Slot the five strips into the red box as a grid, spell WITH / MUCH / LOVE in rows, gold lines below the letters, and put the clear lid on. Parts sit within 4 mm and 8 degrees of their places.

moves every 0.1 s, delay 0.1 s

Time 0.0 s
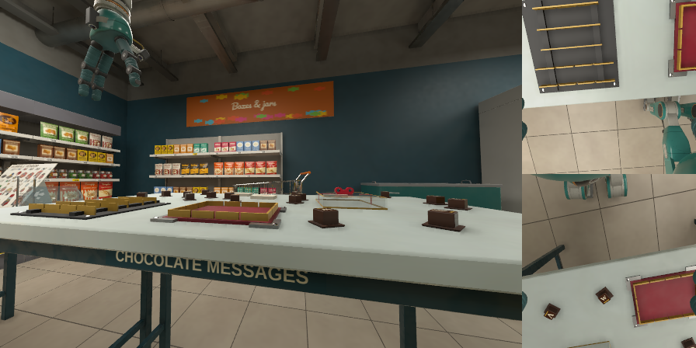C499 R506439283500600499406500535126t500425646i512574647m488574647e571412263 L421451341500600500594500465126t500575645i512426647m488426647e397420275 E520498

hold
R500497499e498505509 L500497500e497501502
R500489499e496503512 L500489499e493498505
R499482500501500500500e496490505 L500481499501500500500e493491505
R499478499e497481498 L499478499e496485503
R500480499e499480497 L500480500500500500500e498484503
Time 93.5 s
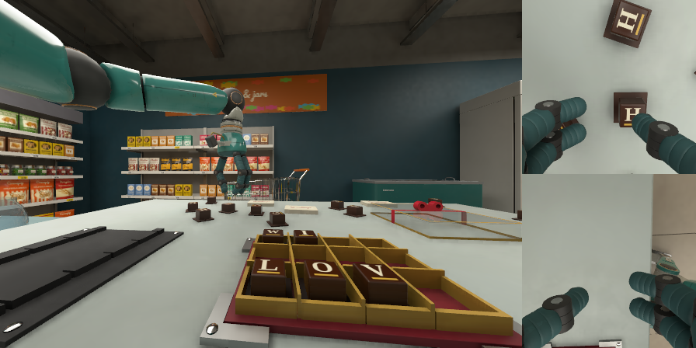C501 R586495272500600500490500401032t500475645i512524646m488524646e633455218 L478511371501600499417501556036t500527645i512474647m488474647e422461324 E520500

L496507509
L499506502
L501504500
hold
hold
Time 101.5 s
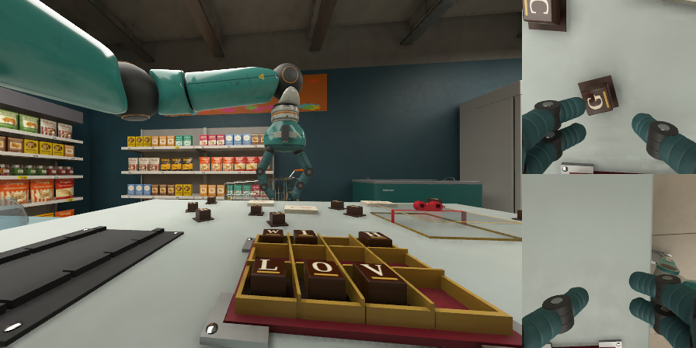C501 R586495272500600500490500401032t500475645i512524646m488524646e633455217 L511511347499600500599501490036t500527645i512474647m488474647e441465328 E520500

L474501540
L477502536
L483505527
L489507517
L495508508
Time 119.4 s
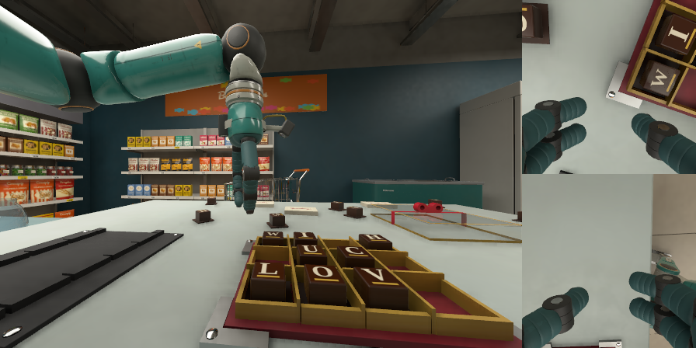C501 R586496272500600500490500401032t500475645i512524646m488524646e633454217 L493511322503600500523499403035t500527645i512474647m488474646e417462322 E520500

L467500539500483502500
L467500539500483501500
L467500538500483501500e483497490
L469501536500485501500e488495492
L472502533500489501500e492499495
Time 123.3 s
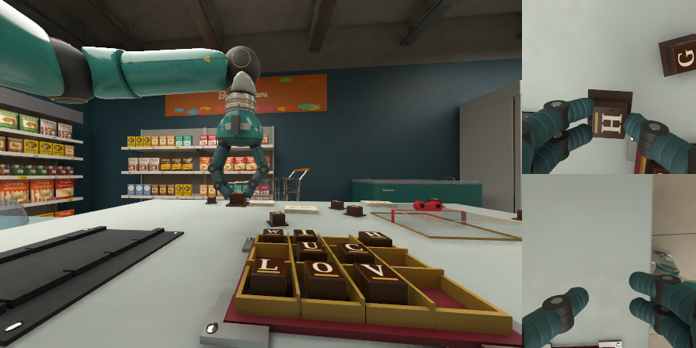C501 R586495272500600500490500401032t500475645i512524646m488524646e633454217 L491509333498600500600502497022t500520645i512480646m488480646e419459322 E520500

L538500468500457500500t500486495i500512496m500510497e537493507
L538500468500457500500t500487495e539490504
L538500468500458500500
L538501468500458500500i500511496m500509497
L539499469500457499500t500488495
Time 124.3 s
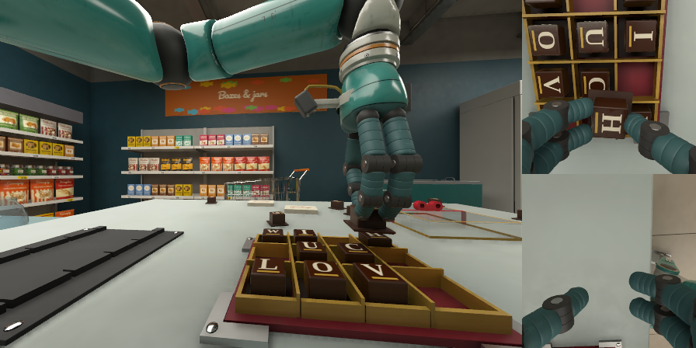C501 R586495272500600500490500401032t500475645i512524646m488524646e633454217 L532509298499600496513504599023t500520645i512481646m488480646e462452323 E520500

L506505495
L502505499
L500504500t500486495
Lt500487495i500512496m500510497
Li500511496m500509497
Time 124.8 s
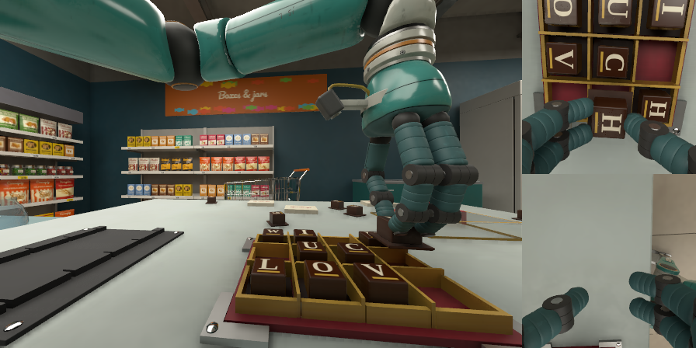C501 R586495272500600500490500401032t500475645i512524646m488524646e633454217 L536512295500600496510504599023t500520645i512481646m488480646e466453323 E520500

Lt500488496
hold
Lm500508497
Lt500489496i500510497
hold
L500501500
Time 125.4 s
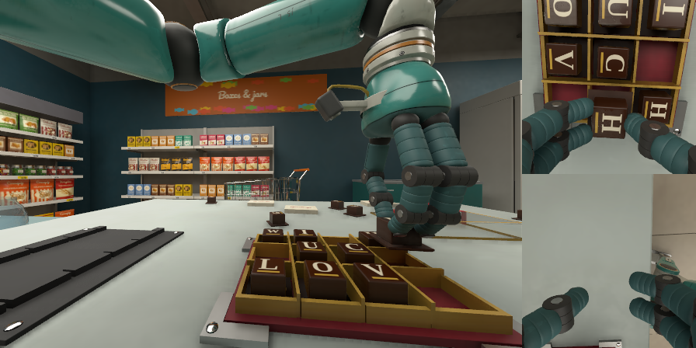C501 R586495272500600500490500401032t500475645i512524646m488524646e633454217 L536512295500600496510504599023t500520645i512481646m488480646e466453323 E520500

L500504500500499500500
L500508500500499499500e499499500
L500508500e499499500
L500507500e500504501
L500508500e500504501
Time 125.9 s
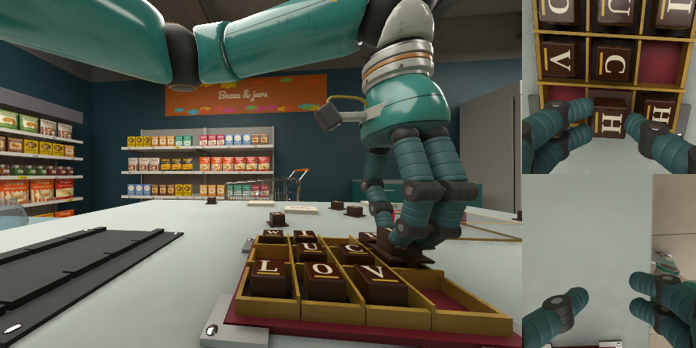C501 R586495272500600500490500401032t500475645i512524646m488524646e633454217 L536515295501600496509504600023t500520645i512481646m488480646e466453323 E520500

L500507500e501505501
L500506500e500504501
L499505500
L500503500
hold
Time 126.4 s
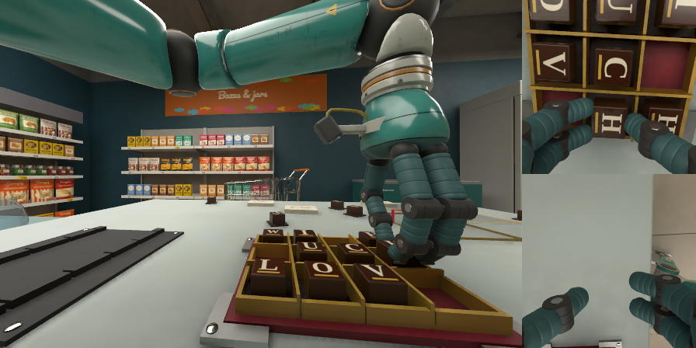C501 R586495272500600500490500401032t500475645i512524646m488524646e633454217 L536518295501600496509504599023t500520645i512481646m488480646e466455323 E520500

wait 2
Lt500494498i500506498m500504499
L500501500t500501500i500501500m500501500
Lt500502500i500498500m500498500
Lt500502500i500497500m500497500
Lt500502500i500497500m500497500
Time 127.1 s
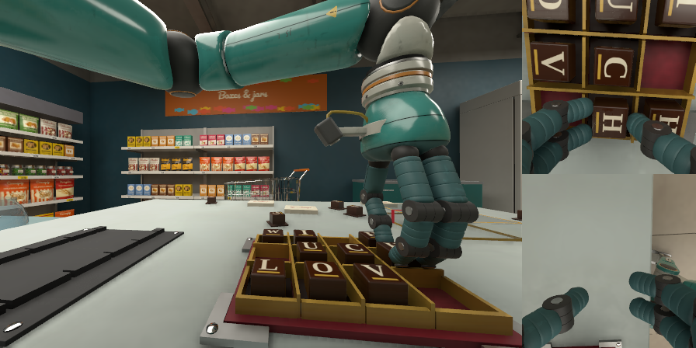C501 R586495272500600500490500401032t500475645i512524646m488524646e633454217 L536519295501600496509504599026t500522645i512479647m488479646e466456323 E520500

L500499500
L500493500t500502500i500498500
L500486500
L500478500
L500472500
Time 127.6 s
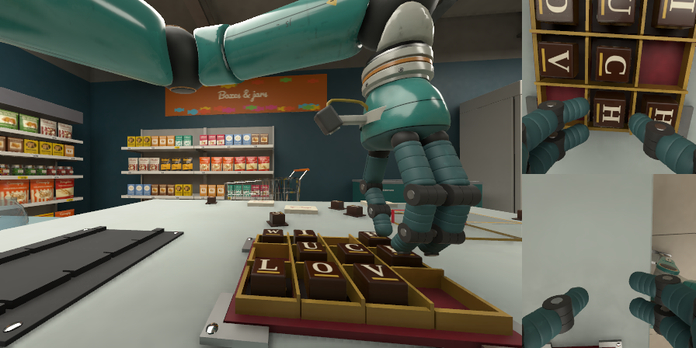C501 R586495272500600500490500401032t500475645i512524646m488524646e633454217 L536514295501600496509504599031t500524645i512477647m488477646e466454323 E520500

L500471500t500501500m500499500
L500476500
L500486500
hold
hold
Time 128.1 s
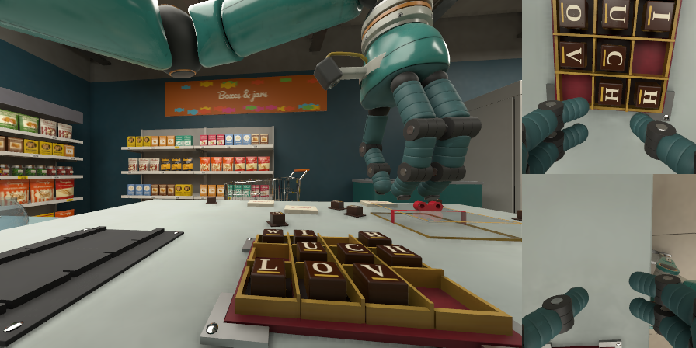C501 R586495272500600500490500401032t500475645i512524646m488524646e633454217 L536503295501600496509504599032t500525645i512476647m488476646e465448321 E520500

hold
B500499501
B500496505
B501492511
B501488517
L501500500 B501484523
B502481528
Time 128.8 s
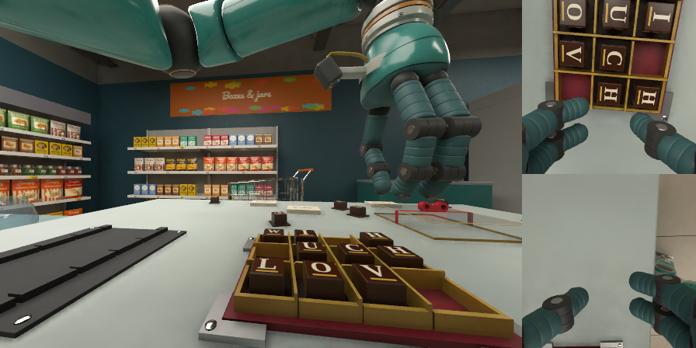C501 R586495272500600500490500401032t500475645i512524646m488524646e633454217 L536503295501600496509504599032t500525645i512476647m488476646e465448321 E520500

B502477533
B503474537
B503471541
B503469544
B504467548
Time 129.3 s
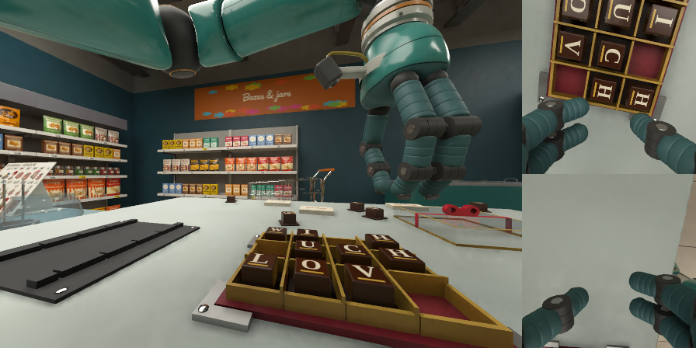C501 R586495272500600500490500401032t500475645i512524646m488524646e633454217 L536503295501600496509504599032t500525645i512476647m488476646e465448321 E520500

B504465551
B504464553
B505463554
B505463554
B505462554
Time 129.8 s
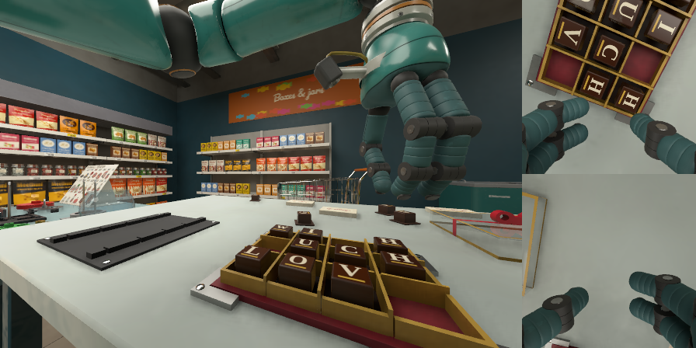C501 R586495272500600500490500401032t500475645i512524646m488524646e633454218 L536503295501600496509504599032t500525645i512476647m488476646e465448322 E520500

B504463554
B504464553
B504465551
B504466548
B504468545
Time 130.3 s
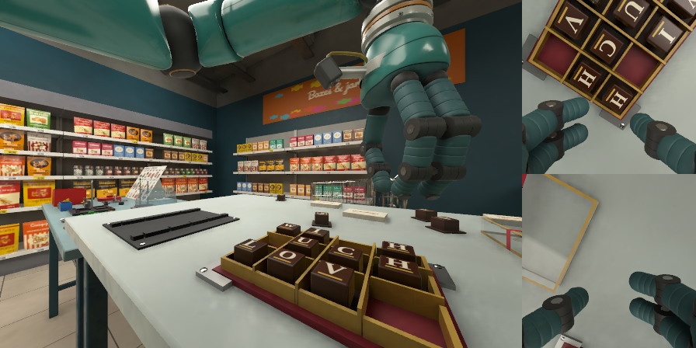C501 R586495272500600500490500401032t500475645i512524646m488524646e633454217 L536503295501600496509504599032t500525645i512476647m488476646e465448321 E520500

B503471542
B503474538
B502477533
B502481529
B502484524
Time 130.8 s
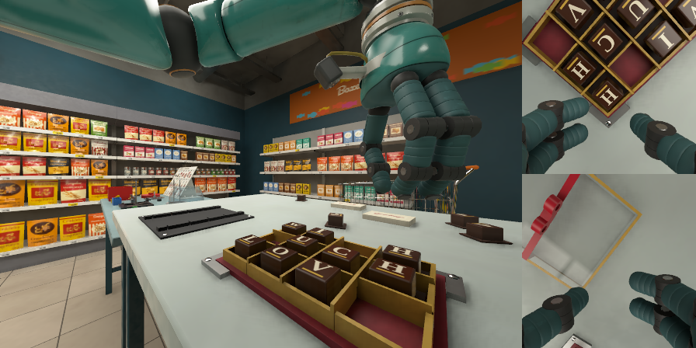C501 R586495272500600500490500401032t500475645i512524646m488524646e633454217 L536503295501600496509504599032t500525645i512476647m488476646e465448321 E520500

B501487518
B500491512
B500496506
hold
hold
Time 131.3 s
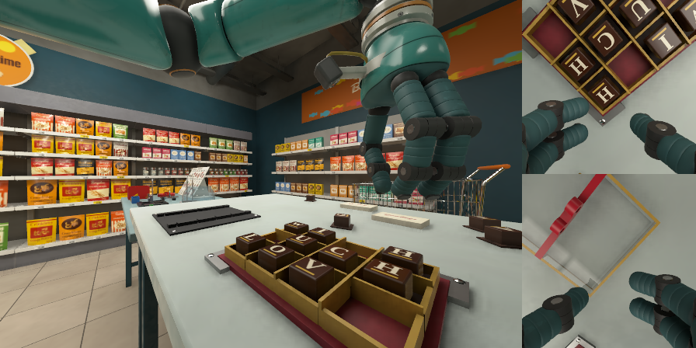C501 R586495272500600500490500401032t500475645i512524646m488524646e633454217 L536503295501600496509504599032t500525645i512476647m488476646e465448322 E520500

hold
hold
hold
B500498501
B500496501
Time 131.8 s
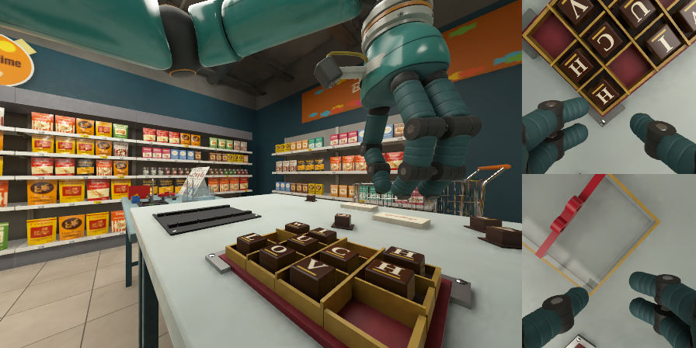C501 R586495272500600500490500401032t500475645i512524646m488524646e633454217 L536503295501600496509504599032t500525645i512476647m488476646e465448321 E520500

hold
hold
hold
hold
hold
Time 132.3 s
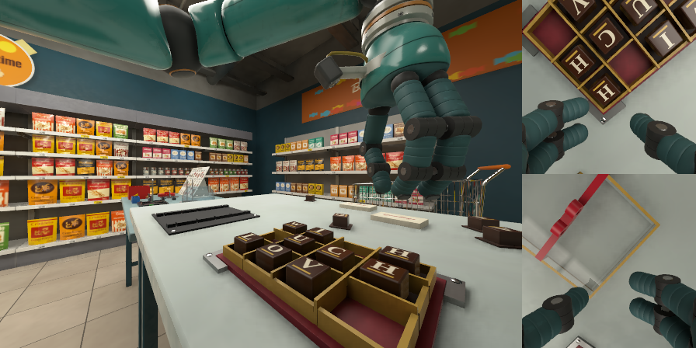C501 R586495272500600500490500401032t500475645i512524646m488524646e633454217 L536503295501600496509504599032t500525645i512476647m488476646e465448321 E520500

hold
hold
R501500499t500498500i500502500m500502500 L498500501
R507502493500501500500 L491499503
R515504486500505500500 L481498506
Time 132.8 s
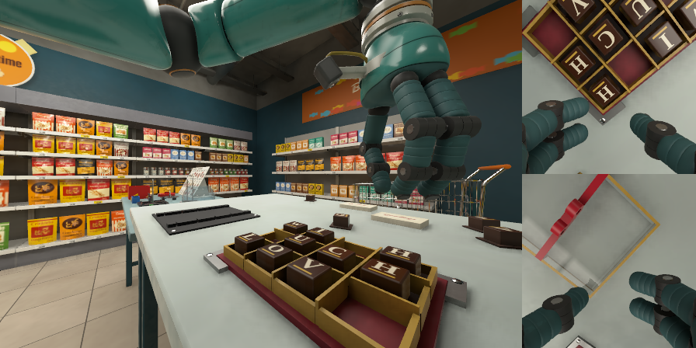C501 R586495272500600500490500401032t500475645i512524646m488524646e633454217 L536503295501600496509504599032t500525645i512476647m488476646e465448321 E520500

R525507477500517500500 L468497510
R534509469500529500500 L458497513
R538510465500538500500 L453497515
R539510464500543500500 L451496516501500501500
R540510464500544500500e475485442 L450496516
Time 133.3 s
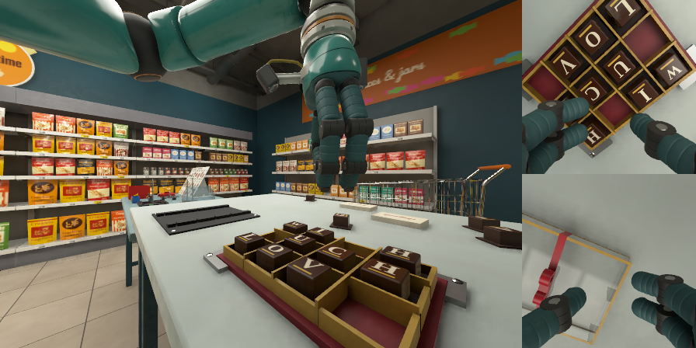C501 R601499259500600500452500412035t500473645i512526646m488526646e630450191 L517501301502600496509504600032t500525645i512476647m488476646e445448324 E520500

R540510464500544500500e473487450 L450496516
R540510464500545501500e472488458 L451496516
R540510464500544500500e472488466 L451496516
R537512467500540500500e476490475 L450496516501500501500
R532515471500533500500 L450496516
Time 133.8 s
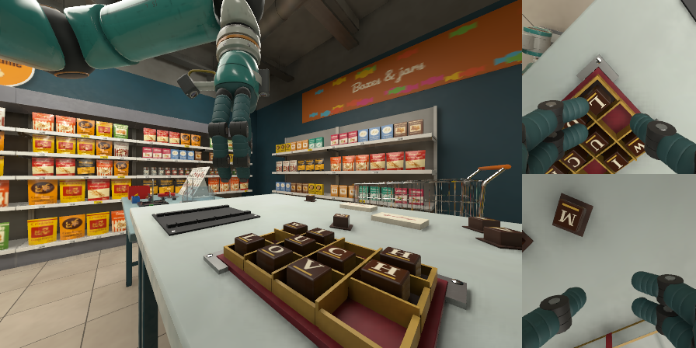C501 R623505239499600500402500479035t500473645i512526646m488526646e616442164 L490499310501600497509503600032t500525645i512476647m488476646e416449318 E520500

R524517479499521499500 L451497516
R514518488499510499500 L451496517
R506514495 L450496517
R501508499 L451496516501500501500
L452496515
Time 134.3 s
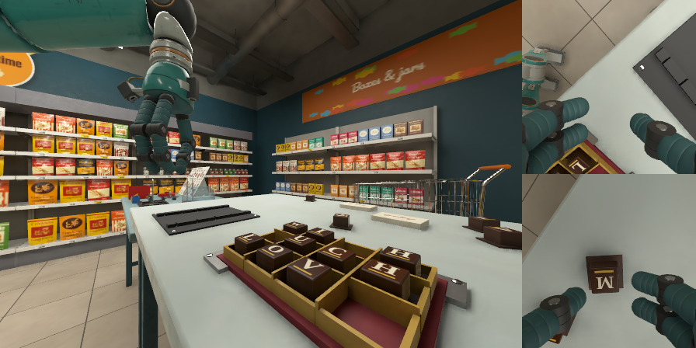C501 R634514229500600500401500514035t500473645i512526646m488526646e610440159 L462497319501600499509501600032t500525645i512476647m488476646e390451302 E520500

R500502500500500500500 L455497514
L465498511
L476498508
L488499505
hold
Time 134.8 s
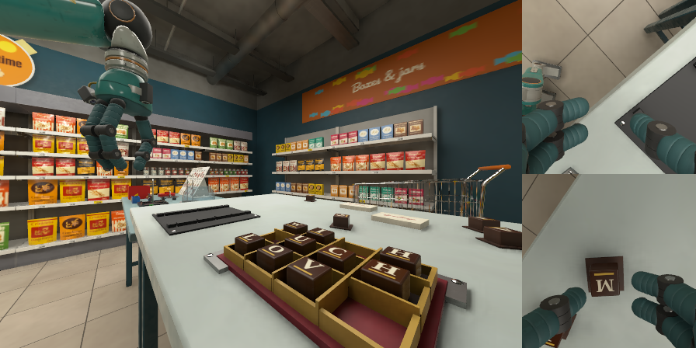C501 R634515229500600500401500514035t500473645i512526646m488526646e610440159 L441496326500600500509500600032t500525645i512476647m488476646e379451287 E520500

L500500500
hold
R500501500
R502506500
R503512499
R503514500t500505499i500497500m500497500
